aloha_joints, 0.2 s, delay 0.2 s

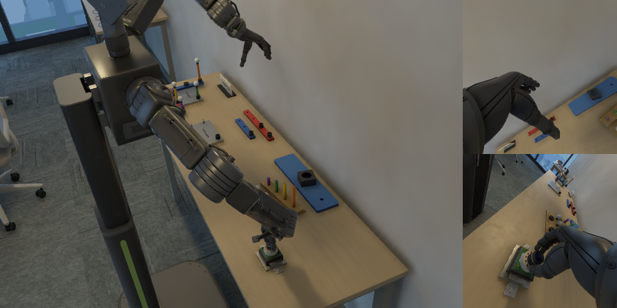R joints 50 83 -105 91 145 -38 -118, 292 -404 74, -1 0 -100, 20 98 0, 29, tips 10 18 105, 20 59 105, 5 60 105, -8 36 47, -18 35 43. L joints 135 16 -114 110 90 -67 93, 474 -16 482, 0 0 -100, -100 0 0, 81, tips 13 10 103, 18 -89 104, 3 -90 105, -11 -90 102, -24 -88 86. Torso joints 877. Base. Camera -116 -1227 1079, 29 76 -58, 90 -42 -9
[2.354, 0.274, -1.992, 1.922, 1.567, -1.166, 1.620, 1.00, 0.013, 0.010, 0.103, 0.018, -0.089, 0.104, 0.003, -0.090, 0.105, -0.011, -0.090, 0.102, -0.024, -0.088, 0.086, 0.880, 1.452, -1.833, 1.595, 2.526, -0.656, -2.062, 0.36, 0.010, 0.018, 0.105, 0.020, 0.059, 0.105, 0.005, 0.060, 0.105, -0.008, 0.036, 0.047, -0.018, 0.035, 0.043, 0.877, 0.000, 0.000, 0.000]

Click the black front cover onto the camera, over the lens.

[2.354, 0.275, -1.992, 1.923, 1.566, -1.166, 1.621, 1.00, 0.013, 0.010, 0.103, 0.018, -0.089, 0.104, 0.003, -0.090, 0.105, -0.011, -0.090, 0.102, -0.024, -0.088, 0.086, 0.941, 1.612, -1.777, 1.783, 2.398, -0.645, -1.816, 0.95, 0.012, -0.006, 0.104, 0.020, 0.084, 0.105, 0.005, 0.085, 0.105, -0.008, 0.034, 0.053, -0.018, 0.034, 0.048, 0.877, 0.000, 0.000, 0.000]
